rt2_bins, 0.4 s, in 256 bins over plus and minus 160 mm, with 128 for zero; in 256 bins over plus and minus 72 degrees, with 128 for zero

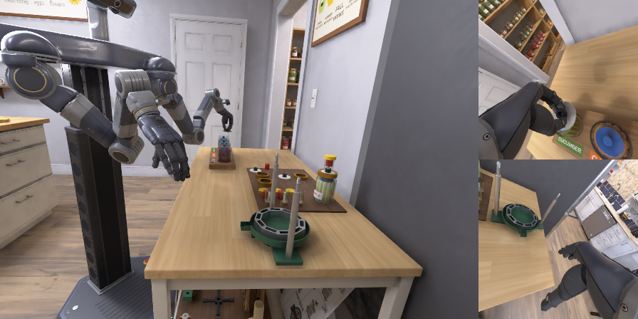R 474 -77 209, 0 0 -100, 100 0 0, 96, tips 15 -12 123, 21 106 124, 4 106 125, -13 107 122, -28 104 102. L 57 716 185, 1 0 -100, -15 -99 0, 13, tips 15 -30 124, 24 -59 126, 6 -58 125, -10 -43 56, -22 -42 51. Base. Camera 927 -436 406, -53 80 -28, 82 56 5

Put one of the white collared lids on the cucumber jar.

0 128 128 128 128 128 128 0 128 128 128 128 128 128 128 128 128 128 128 128 128 128 128 102 137 110 128 128 133 255 128 128 128 128 128 128 128 128 128 128 128 128 128 128 128 128 128 128
